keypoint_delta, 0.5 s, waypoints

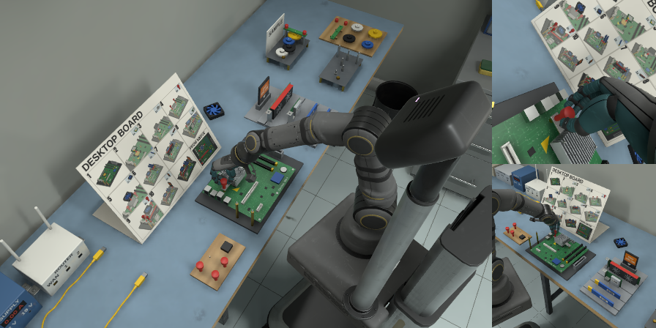R -67 1083 766, 2 100 0, -98 2 21, 14, tips 13 26 105, 21 53 105, 5 52 105. Base. Camera 1157, 0 79 61, 100 0 0

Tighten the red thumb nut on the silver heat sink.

R502500500475501490517499510t502511497i499494499m500495498 B500500500
